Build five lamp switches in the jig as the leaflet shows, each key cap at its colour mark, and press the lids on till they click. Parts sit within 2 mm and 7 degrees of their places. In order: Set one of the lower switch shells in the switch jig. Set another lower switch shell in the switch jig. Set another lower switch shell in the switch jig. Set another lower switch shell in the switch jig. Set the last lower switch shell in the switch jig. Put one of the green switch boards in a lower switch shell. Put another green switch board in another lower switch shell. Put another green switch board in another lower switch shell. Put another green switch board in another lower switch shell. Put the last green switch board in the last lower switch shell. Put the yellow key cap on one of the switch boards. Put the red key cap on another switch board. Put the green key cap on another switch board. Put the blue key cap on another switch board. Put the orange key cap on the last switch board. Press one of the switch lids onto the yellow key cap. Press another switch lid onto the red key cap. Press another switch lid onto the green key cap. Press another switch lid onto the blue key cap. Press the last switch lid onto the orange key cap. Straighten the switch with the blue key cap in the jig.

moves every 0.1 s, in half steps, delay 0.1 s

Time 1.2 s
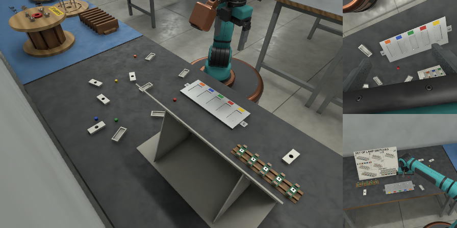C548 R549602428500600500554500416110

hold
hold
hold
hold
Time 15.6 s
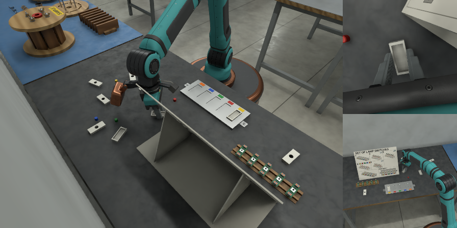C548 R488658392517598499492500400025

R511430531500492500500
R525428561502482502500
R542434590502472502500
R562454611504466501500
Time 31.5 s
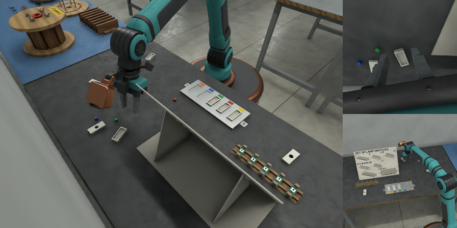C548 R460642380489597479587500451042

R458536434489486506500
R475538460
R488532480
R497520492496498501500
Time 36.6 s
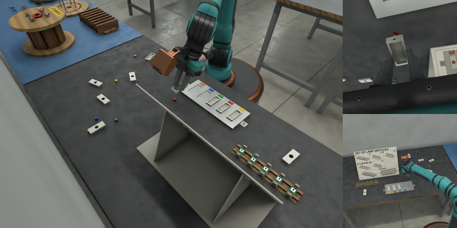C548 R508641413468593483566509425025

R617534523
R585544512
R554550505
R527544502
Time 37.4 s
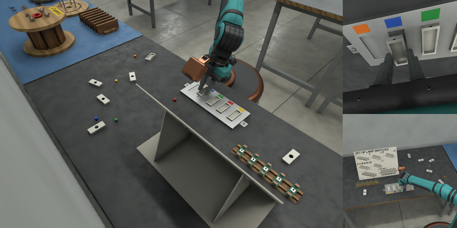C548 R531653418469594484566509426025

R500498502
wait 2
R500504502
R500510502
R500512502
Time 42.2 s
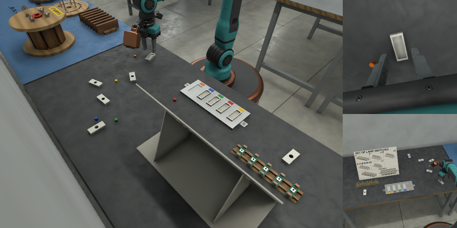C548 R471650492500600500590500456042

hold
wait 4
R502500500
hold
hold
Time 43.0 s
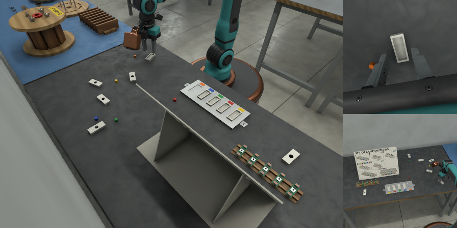C548 R471651492500600500590500456042

R502506500
R502516502
R502526502
R500532502
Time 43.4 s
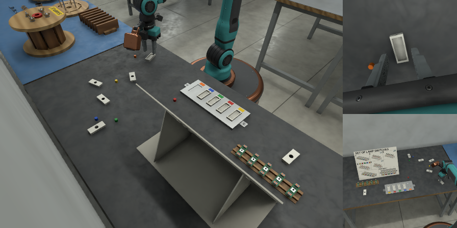C548 R471652492500600500590500456042

R500532500
R500528500
R502520500
hold
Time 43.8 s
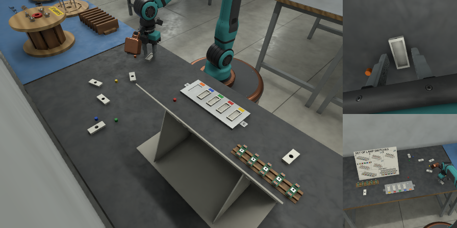C548 R471657492500600500590500456042

R502504502
hold
R500500502500500500475
hold
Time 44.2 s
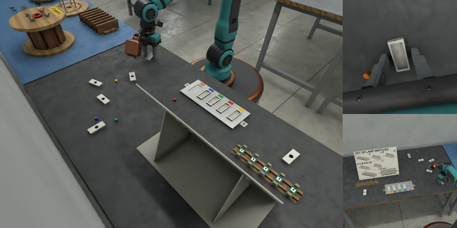C548 R471659492500600500590500456042

hold
hold
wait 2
R502484500
R504468499
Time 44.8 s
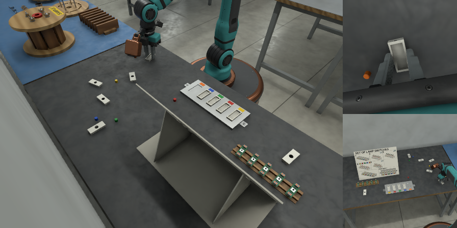C548 R471659492500600500590500456025

R509444492498502500500
R519428481498504502500
R541426452500508502500
R562432424501512504500
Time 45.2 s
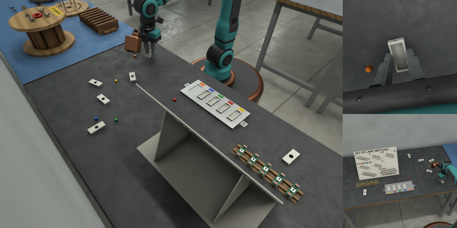C548 R472653491500600500589500455025

R581452403501516504500
R587470392501518504500
R593486389499520504500
R594494387499520504500
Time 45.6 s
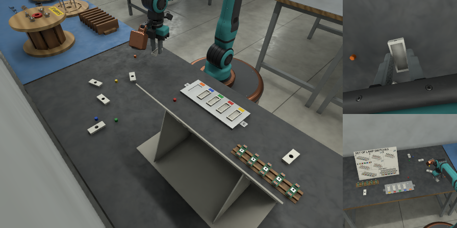C548 R483643478497600501585503448025

R594498387499520504500
R594498387500518502500
R592500387500518502500
R595500388500520502500
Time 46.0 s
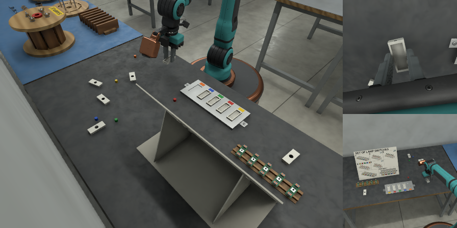C548 R497643459494600502579505439025

R595504388499520504500
R593508389499520504500
R586520398501518504500
R574532410500516502500
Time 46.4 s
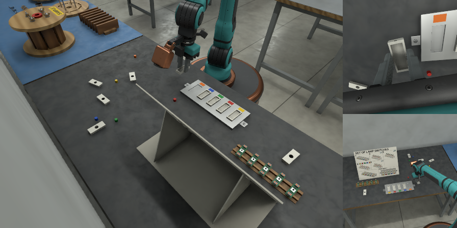C548 R512643441492600503572508431025

R554542436
R534548460500506500500
R517540483
R507530495
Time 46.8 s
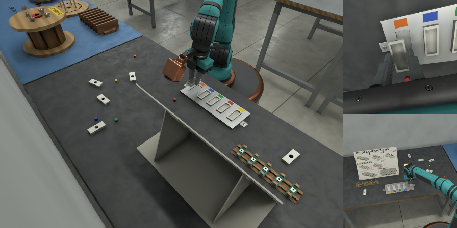C548 R522649429491600504567509426025

R502516500
hold
R500500502
hold
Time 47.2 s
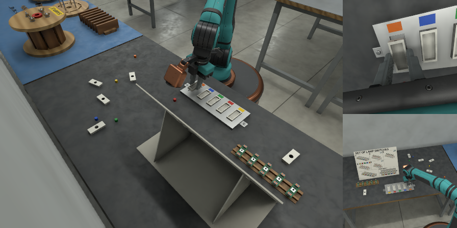C548 R523654428491600504566509426025

hold
hold
hold
hold
R499496504
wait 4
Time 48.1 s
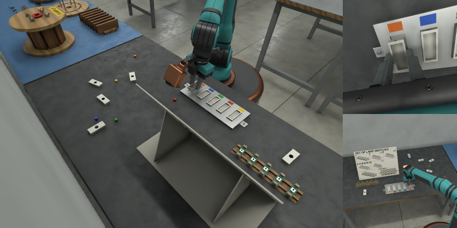C548 R523654428491600504566509426025

R502506502
R502512502
R502514502
R500510502
R503504504
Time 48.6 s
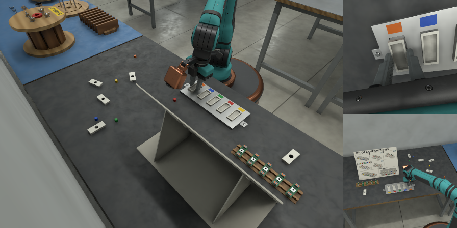C548 R523656428491600504566509426025

R505502503
R507500503497500496500
R506500501495500493500
R502502502492500487500
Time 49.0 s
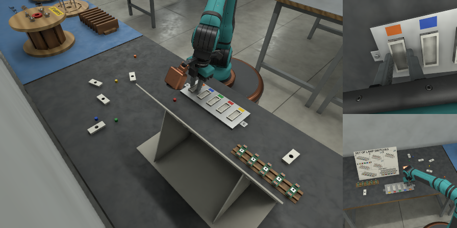C548 R524656428492600504566508426025

R500504502491500485500
R498504502
hold
hold
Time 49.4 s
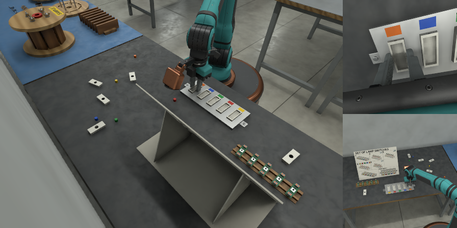C548 R524657428499600500567500425025

hold
R500498502500502500513
hold
hold
R500498502
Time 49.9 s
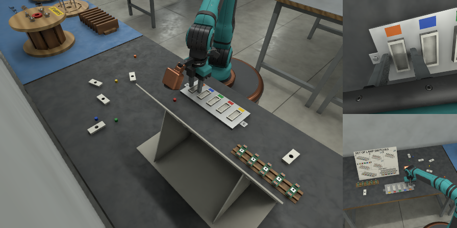C548 R524657428500600500566500425038

R500492502
R500480502
R504458497500502500500
R508434488500506500500
R515426469500518500524
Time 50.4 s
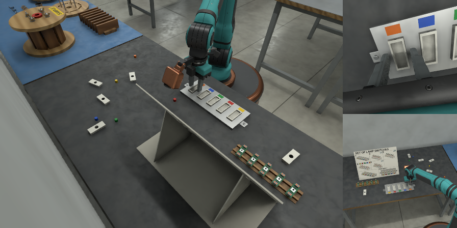C548 R524655428500600500566500425038

R525432443500532500500
R532454424500542500500
R538474412500548500500
R539488410500550500500
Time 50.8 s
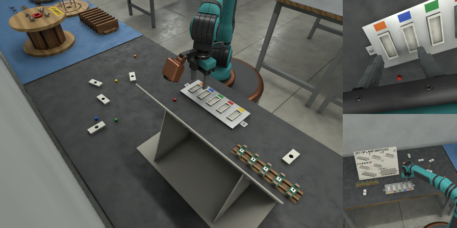C548 R527644421500600500555500416062

R539494410500550500500
R539496410498550498500
R539496408498550498500
R539496408498550498500
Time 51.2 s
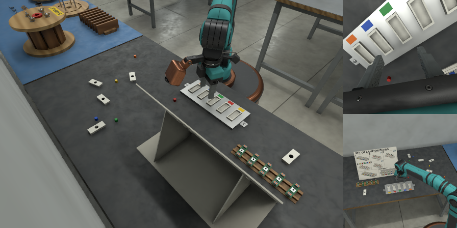C548 R533643406499600501529501404062

R539498410500550500500
R539498410500550500500
R539498410500550500500
R539498410500550500500
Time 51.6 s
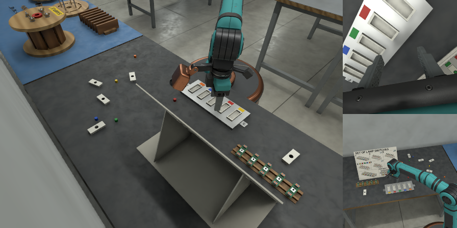C548 R540643391500600500501500400062

R539496408498548500500
R539498408498548500500
R539498408498550498500
R539498410500550498500
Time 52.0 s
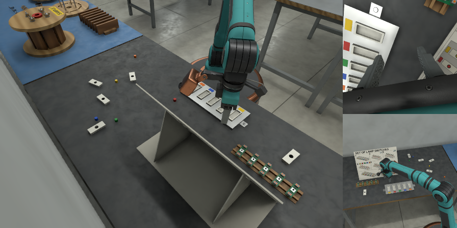C548 R546643375499600500474500404062

R539496410500550498500
R538498412500548500500
R535500419500544500500
R531506432498538500500
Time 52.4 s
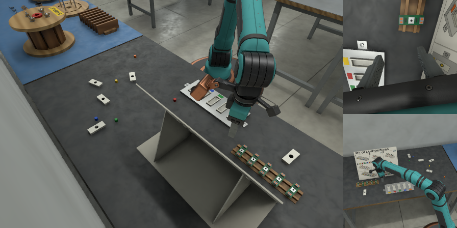C548 R552643361500600500447500415062

R523516447498530500500
R516522465498520498500
R509522482
R505516493500504498500
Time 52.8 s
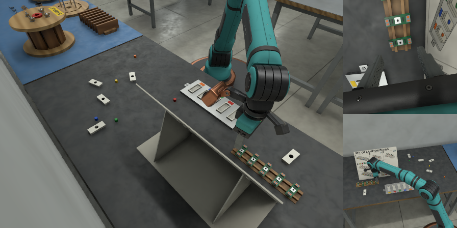C548 R556646350499600500432500426062

hold
hold
R500498502
R500498502
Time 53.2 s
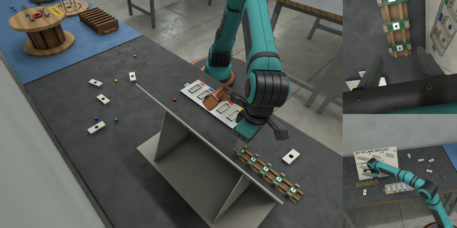C548 R557648349500600500431500428062

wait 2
R500506502
R500514502
R500526502
R500530502
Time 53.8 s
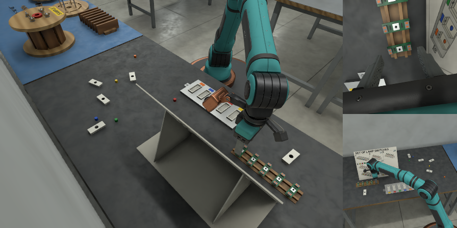C548 R557650349500600500431500428062

R501530504
R501526504
R501518504
R500510502
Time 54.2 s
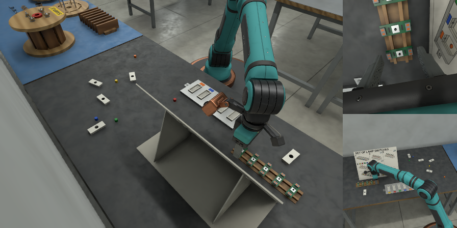C548 R557655349500600500431500428062

hold
hold
R500498502500498500480
hold
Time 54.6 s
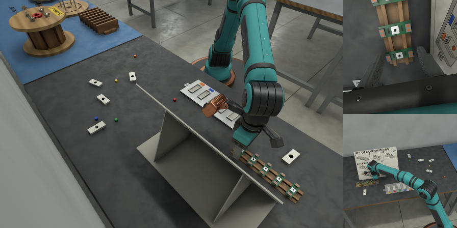C548 R557656349500600500431500428058

hold
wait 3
R500484502
R501468506
R501448520500502502500
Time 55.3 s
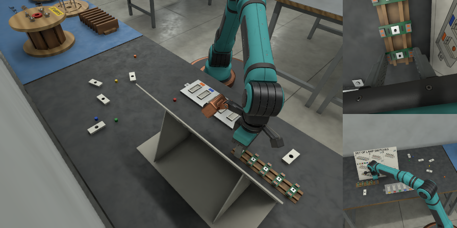C548 R557656349500600500432500427047

R501436542501504504500
R503440579501506506500
R503454613501506508500
R505474637504508510500
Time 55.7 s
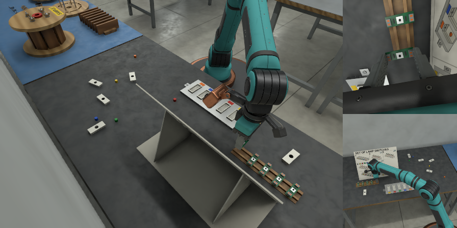C548 R557648354499600500430499428047

R505488645504508510500
R505500639506508509500
R503510625505508507500
R502524595
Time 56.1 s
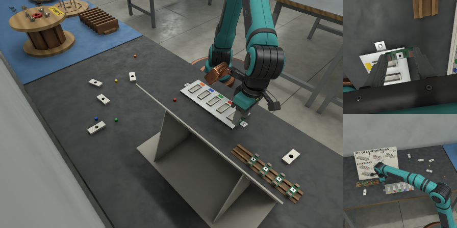C548 R558645376494600502427497431047

R501534565503504504500
R500534535
R501526518
R501514508
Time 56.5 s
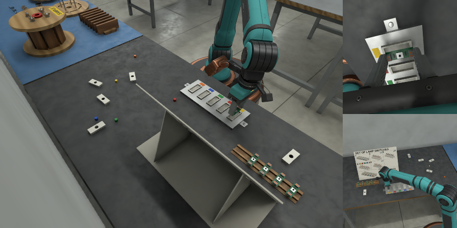C548 R558650389492600504426496433047

hold
hold
hold
R500504502
R500510500
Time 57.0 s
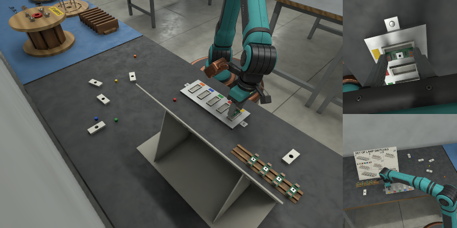C548 R558652389491600504426496433047

R500512500
R502508502
hold
R505500503
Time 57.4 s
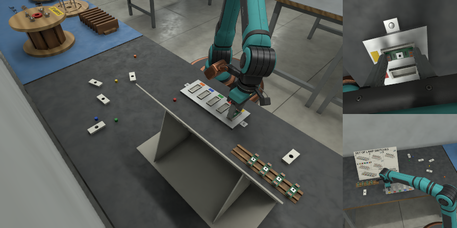C548 R558654389491600504426496433047

R504502501497500494500
R502504502494500487500
R500506502491500485500
R498504502494500487500
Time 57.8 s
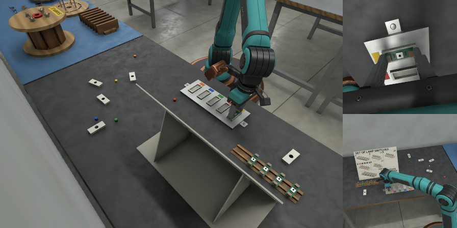C548 R558655389494600503425497433047

hold
R500500502497500496500
hold
hold
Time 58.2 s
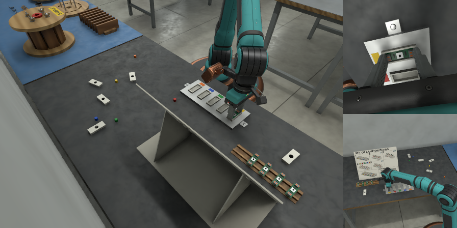C548 R558656389500600500425500433047

hold
R500498502500500500511
hold
hold
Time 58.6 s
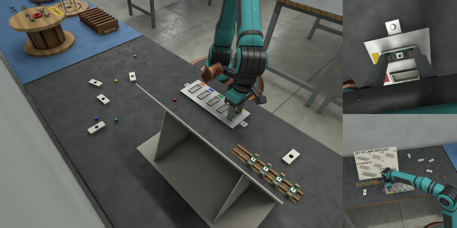C548 R558656389500600500425500433052

hold
R501496504
R501486504
R500474502
R502452487
R505440469500500500504
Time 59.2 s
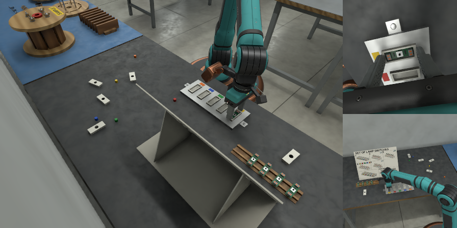C548 R558654389500600500425500433058

R509444436
R512458407500498500500
R516476382500496500500
R517488371
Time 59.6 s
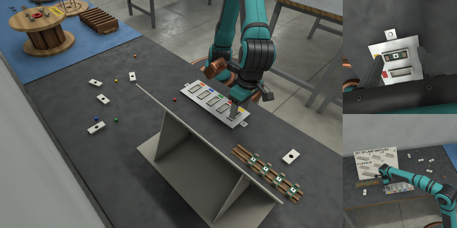C548 R559646381500600500425500433062

R518494369498496500500
R517498371498496500500
R516498378498496500500
R516502390
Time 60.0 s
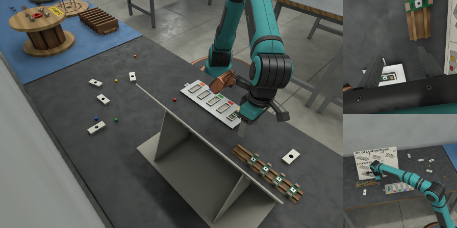C548 R562645360500600500427500432062

R513506411
R511512433498498498500
R505514461
R503514481
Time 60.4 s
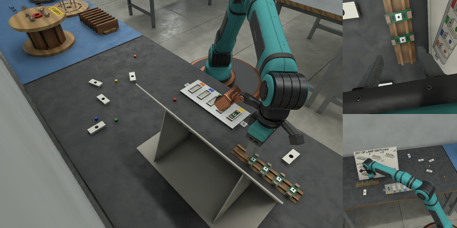C548 R564646344500600500428500431062

hold
R500502500500500500500
R500498502
hold
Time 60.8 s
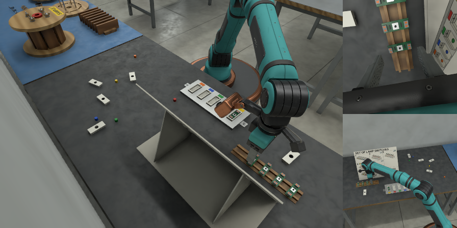C548 R564648341500600500428500430062

hold
hold
R500506502
R500514502
R500526502
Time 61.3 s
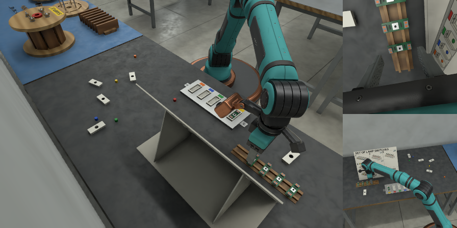C548 R564649341500600500428500430062

R500530502
R501530504
R501526504500498500500
R500518502
